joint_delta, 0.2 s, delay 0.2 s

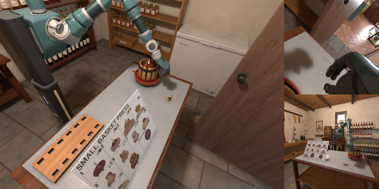R joints 136 30 129 98 5 0 -154, 346 -653 970, 0 0 -100, 17 -99 0, 14, tips 15 33 125, 23 61 125, 6 61 125, -10 40 66, -22 39 60. Torso joints 716. Base. Camera -418 -841 1549, 64 27 -72, 46 -88 8

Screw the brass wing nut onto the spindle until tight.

R305551500337603601645532t500483500i500516500m500516501r500500500l500500499 B500500500
